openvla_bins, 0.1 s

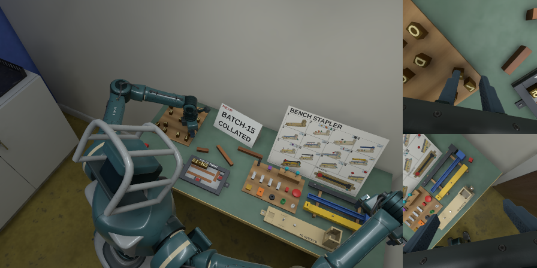R 507 261 826, 25 45 86, 48 71 -51, 110. L -48 -10 1420, 1 59 81, 19 79 -58, 34. Base. Camera 1203, 1 -59 -81

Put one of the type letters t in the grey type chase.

128 128 128 128 128 128 255 126 125 131 128 126 125 79 128 128 128
